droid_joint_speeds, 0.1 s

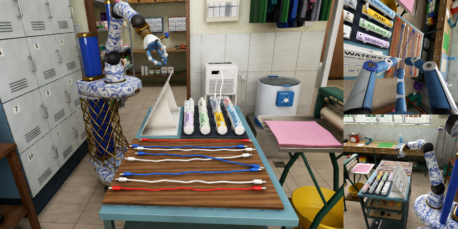R joints 18 24 -12 86 28 31 27, 659 -261 1166, 67 -17 -72, 15 -93 35, 21, tips 0 -19 146, 16 9 146, -16 9 146. Torso joints 563. Base. Camera 1295 -1223 1345, -49 79 -37, 86 51 -4

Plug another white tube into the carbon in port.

[0.02, 0.00, 0.01, 0.00, 0.02, 0.01, -0.02, 0.85, 0.000, 0.000, 0.000, 0.000, 0.000, 0.000, 0.000, 0.000, 0.000, 0.000, 0.005, -0.187, 0.51]
